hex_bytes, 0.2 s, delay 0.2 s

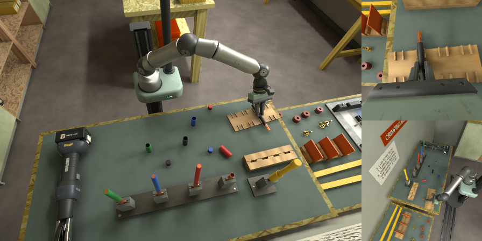R 421 816 551, 17 84 -52, -95 0 -31, 15. Base. Camera 1938, 1 85 53, 100 -1 0

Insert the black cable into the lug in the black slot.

93788C6FF8597E193FFFF800800800
